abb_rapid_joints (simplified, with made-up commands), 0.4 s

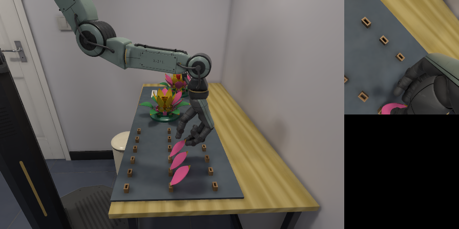R joints 53 21 64 -5 -83 -22, 355 -395 104, -55 25 -80, 66 -45 -60, 21, tips 19 36 149, 30 76 150, 8 76 150, -13 48 79. Torso joints 840. Base. Camera -52 -815 509, 56 68 -47, 77 -64 0
MoveAbsJ [52.9,20.8,64.4,-4.7,-83.2,-21.9], v10, fine, tool0;
g_MoveTo 21.2;
Set_thumb [19.2,35.7,148.8];
Set_index [30.4,76.2,150.2];
Set_middle [7.7,75.8,150.2];
Set_ring [-13.4,48.2,79.5];
Set_torso [839.9];
Set_base [0.0,0.0,0.0];

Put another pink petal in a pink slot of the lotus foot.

MoveAbsJ [55.3,20.7,60.4,-4.6,-79.2,-22.4], v100, fine, tool0;
g_MoveTo 21.3;
Set_thumb [19.2,35.7,148.6];
Set_index [30.3,76.2,150.2];
Set_middle [7.7,75.9,150.2];
Set_ring [-13.6,48.5,79.4];
